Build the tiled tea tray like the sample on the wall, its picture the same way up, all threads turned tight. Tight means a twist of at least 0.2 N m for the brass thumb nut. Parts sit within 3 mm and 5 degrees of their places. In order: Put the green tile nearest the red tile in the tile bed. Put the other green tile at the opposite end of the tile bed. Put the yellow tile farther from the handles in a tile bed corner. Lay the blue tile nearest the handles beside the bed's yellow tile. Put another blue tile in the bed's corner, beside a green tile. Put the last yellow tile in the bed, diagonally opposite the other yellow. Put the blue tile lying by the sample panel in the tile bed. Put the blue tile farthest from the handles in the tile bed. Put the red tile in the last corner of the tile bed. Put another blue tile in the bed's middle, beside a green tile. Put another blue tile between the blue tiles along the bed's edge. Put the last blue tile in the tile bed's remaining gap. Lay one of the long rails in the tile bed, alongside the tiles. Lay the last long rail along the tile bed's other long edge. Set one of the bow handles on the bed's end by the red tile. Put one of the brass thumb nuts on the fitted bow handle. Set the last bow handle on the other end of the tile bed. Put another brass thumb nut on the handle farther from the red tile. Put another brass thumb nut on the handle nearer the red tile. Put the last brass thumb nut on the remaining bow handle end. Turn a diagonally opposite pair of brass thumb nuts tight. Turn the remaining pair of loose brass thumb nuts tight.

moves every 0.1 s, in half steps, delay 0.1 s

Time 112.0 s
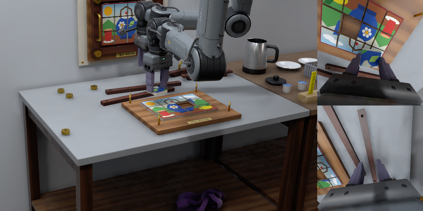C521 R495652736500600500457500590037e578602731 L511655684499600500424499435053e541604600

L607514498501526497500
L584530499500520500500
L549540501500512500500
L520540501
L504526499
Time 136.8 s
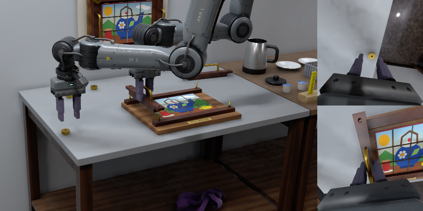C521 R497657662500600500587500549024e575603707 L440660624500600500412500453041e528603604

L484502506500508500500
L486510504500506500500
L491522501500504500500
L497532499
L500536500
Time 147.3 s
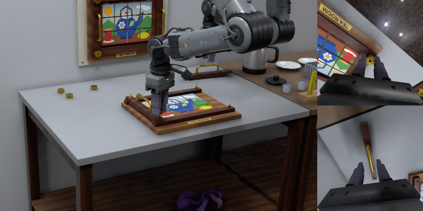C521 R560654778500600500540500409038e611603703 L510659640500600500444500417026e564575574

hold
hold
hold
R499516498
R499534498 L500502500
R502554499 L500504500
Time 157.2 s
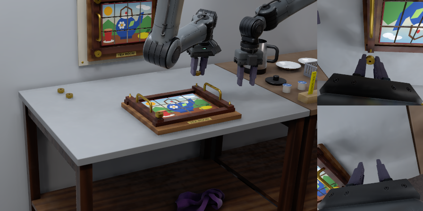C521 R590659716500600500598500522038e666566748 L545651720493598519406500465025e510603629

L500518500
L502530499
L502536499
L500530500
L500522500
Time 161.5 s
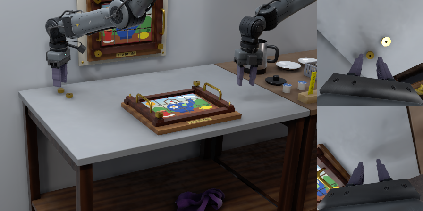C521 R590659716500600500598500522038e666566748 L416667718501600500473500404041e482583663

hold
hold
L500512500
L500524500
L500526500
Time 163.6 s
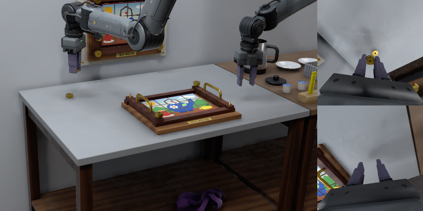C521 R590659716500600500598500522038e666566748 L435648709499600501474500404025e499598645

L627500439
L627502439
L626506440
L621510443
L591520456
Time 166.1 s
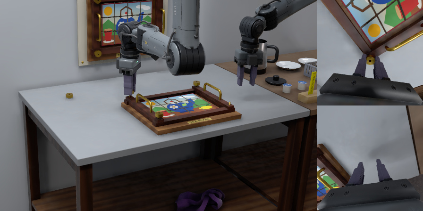C521 R590659716500600500598500522038e666566748 L484660685500600500474500404025e527603608

hold
L500504500
L500508500500500500516
L500506500
hold
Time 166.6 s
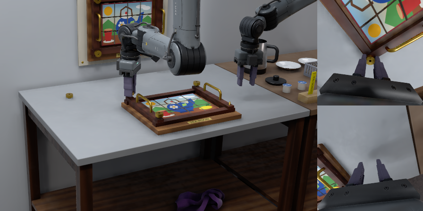C521 R590659716500600500598500522038e666566748 L484661685500600500474500404025e527603608

hold
L500498500
L500484500
L498470501
L488476503500496500500
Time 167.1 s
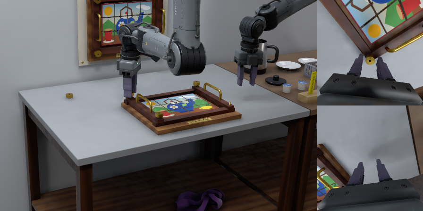C521 R590659716500600500598500522038e666566748 L484661685500600500474500404041e527603607

L475490510500492500500
L446500520500482500500
L415500531500472500500
L395498537500466500500
L386498538500464500500
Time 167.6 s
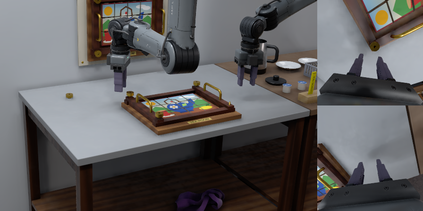C521 R591659716500600500598500522038e666566748 L472657689500600500487500401041e521604616

L384500539500464500500
L384500539500464500500
L384500539498464501500
L390502538499464503500
L412518530501472502500
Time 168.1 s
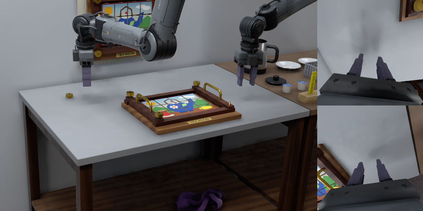C521 R590659716500600500598500522038e666566748 L444658699501600500518500402041e504601640

L438538520501480502500
L471548510
L492544503
L502528499500500500500
hold
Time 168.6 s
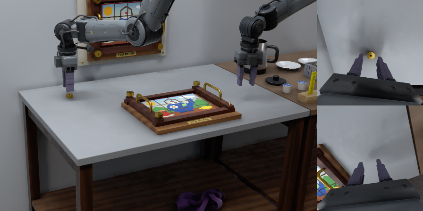C521 R590659716500600500598500522038e666566748 L426667706500600500537500407041e496594654

hold
hold
hold
hold
L501510497
L501522497
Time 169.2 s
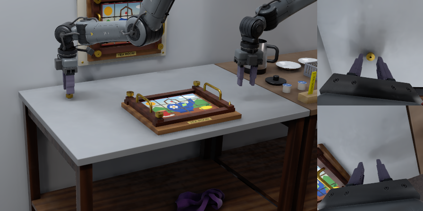C521 R590659716500600500598500522038e666566748 L427668706501600500537500407041e496594654

L502526499
L500524500501500502460
L500514500
hold
hold
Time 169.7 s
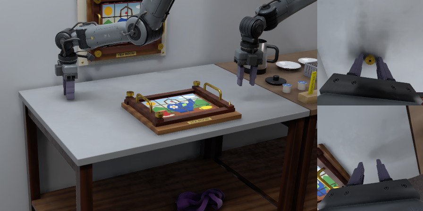C521 R590659716500600500598500522038e666566748 L427673705500600500537500407041e496594655

hold
hold
L500496500
L502476499
L508450497
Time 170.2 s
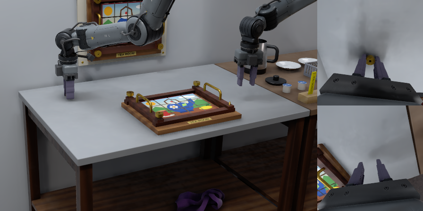C521 R590659716500600500598500522038e666566748 L427673705500600500537500407026e496594655

L532420493498500501500
L563400486
L599408479499500498500
L625430474
L638462472
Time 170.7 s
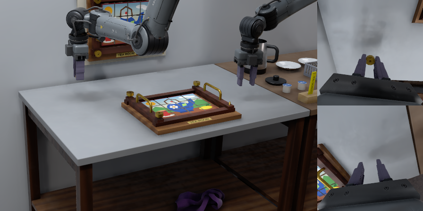C521 R590659716500600500598500522038e666566748 L439652702499600500537501407026e501600640

L638488472
L635500472
L634502473
L635502472
L635502472
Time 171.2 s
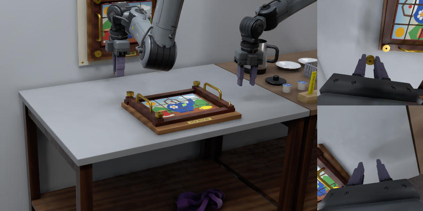C521 R590659716500600500598500522038e666566748 L477646695499600500537500407026e508603615

L634502470
L632502471
L634500473
L632500474
L632502474
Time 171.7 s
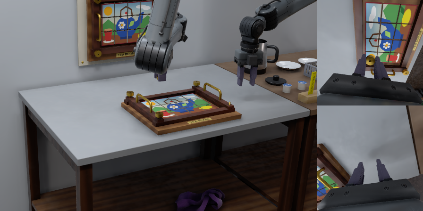C521 R590659716500600500598500522038e666566748 L514646687499600500537500407026e503599601

L634502473
L634500473
L635500475
L630504475
L620510477
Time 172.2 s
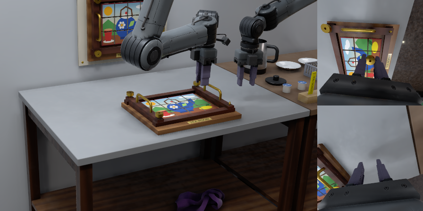C521 R590659716500600500598500522038e666566748 L550647679499600500537500407026e496599610

L590522483
L555530489
L527522494
hold
hold
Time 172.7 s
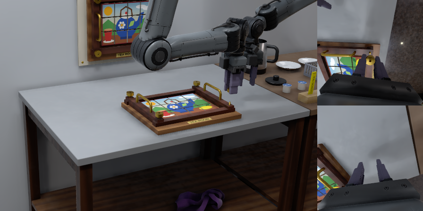C521 R591659716500600500598500522038e666566748 L571651674500600500537500407026e502602619

hold
hold
hold
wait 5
L500508500
L500520500
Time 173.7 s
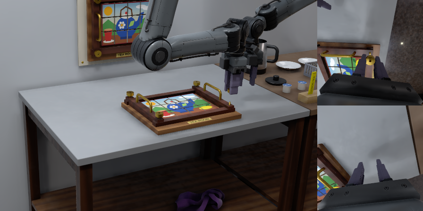C521 R590659716500600500598500522038e666566748 L571652674500600500537500407026e502602619

L500530500
L497534499
L497530499
L500522500
L500512500
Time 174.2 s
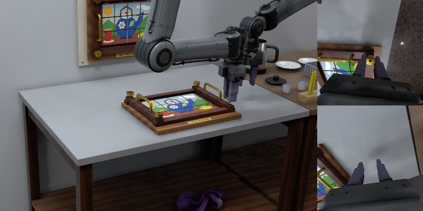C521 R590659716500600500598500522038e666566748 L571659674500600500537500407026e505602615

hold
hold
hold
L500504500
L500508500500500500515
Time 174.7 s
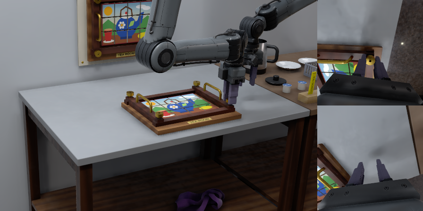C521 R590659716500600500598500522038e666566748 L571661674500600500537500407026e506602615

L500506500
hold
hold
R497496499500500500503 L500496500
R489478498500496500500 L500476500
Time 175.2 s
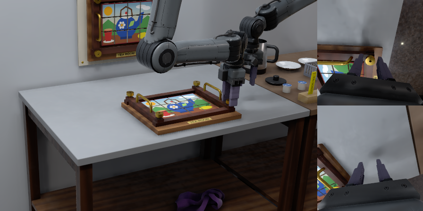C521 R590659716500600500598500522038e666566748 L571662674500600500537500407041e506602614

R478462500500490500500 L497456499500502500500
R465466502500484500500 L486454493500514500500
R458480502500480500500 L474462483500526500500
R451490502500476500500 L456474470500544500500
R444494506502472499500 L432486459500570500500
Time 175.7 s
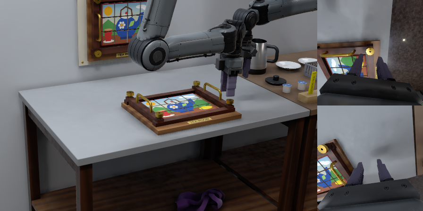C521 R582652716499600500594501535041e667574722 L567652672500600500523500403041e500601616

R434498506502468499500 L411496449500588500500
R430500506500466500500 L404502444500596500500
R434500506500468500500 L408502446500594500500
R443498505500472500500 L419500451500586500500
R448498506502474499500 L426500458500580500500
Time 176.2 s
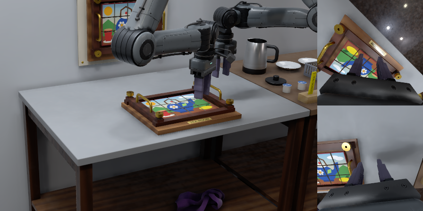C521 R565651718500600500579500561041e647588694 L543651658500600500444500417041e491590588

R455500504502478499500 L432500464500570500500
R460500505500480500500 L439502466501562502500
R462500504500482500500 L444502470501560502500
R463500503500482500500 L443502473501558502500
R466500503501482502500 L446504474501556502500
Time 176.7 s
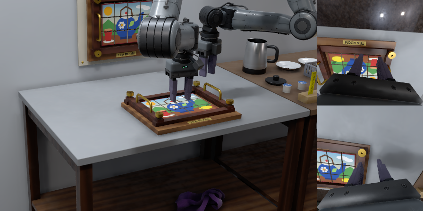C521 R554651719500600500567500574041e632594691 L526651649500600500408500462041e508578563

R469504504500484500500 L447506471501556502500
R470506506500486500500 L447510471500552500500
R478518503500490500500 L453522474498542501500
R487526502500494500500 L466530482499532503500
R492518503 L481520489501518502500
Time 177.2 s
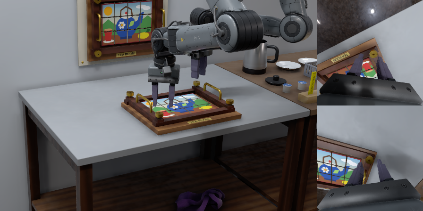C521 R546654720500600500555500584041e624598694 L512654641500600500401500513041e556572566

R497506499 L494508494
hold
hold
hold
hold
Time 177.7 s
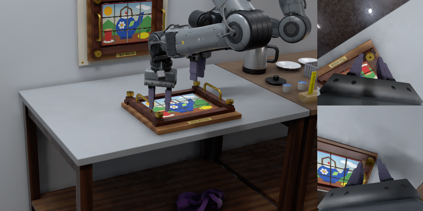C521 R545656720500600500555500584041e624599697 L510656640500600500402500518041e563573571

R502500499500498500500
hold
R500500500
hold
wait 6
R500512500 L500512500e498504504
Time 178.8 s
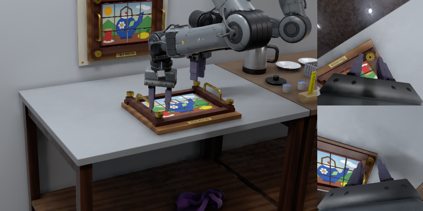C521 R545656720500600500554500584041e624599697 L510656640500600500402500518041e562573571

R500522500 L500522500e498508508
R501526502 L501526502e501508512
R502526499500500500460 L501524502500500500460e499508510
R502516499 L500516500e499506506
Le498502501
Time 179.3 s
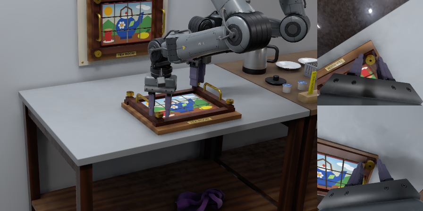C521 R545662720500600500554500584041e626600705 L510661640500600500402500518041e563574573

R499500498
hold
hold
hold
hold
R500500500500506500500 L500500500500502500500
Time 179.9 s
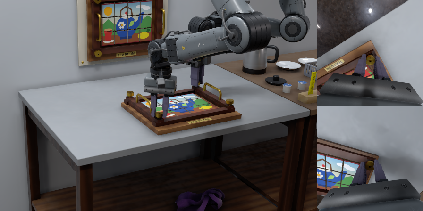C521 R545662720500600500554500584025e626600706 L510662640500600500402500518026e562575573

R500500500500530500500 L499500498500512500500
R500500500500558500500 L499500498500526500500
R500500500500586500500 L500500500500548500500
R500500500500608500500 L500500500500568500500
R500500500500616500500 L500500500500578500500
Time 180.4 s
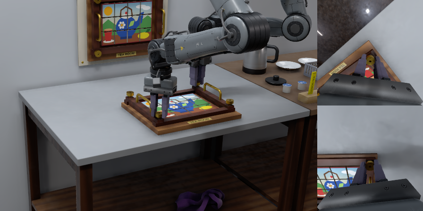C521 R545662720500600500577500564025e629599708 L510662640500600500405500532025e561575572

R500500500500616500500 L500500500500580500500
R500500500500616500500 L500500500500582500500e461502478
R503500501500618500500 L500500500500584500500
R503500501500618500500 L500500500500582500500e453504481
R503500501500616500500 L498500501501582502500e448504480
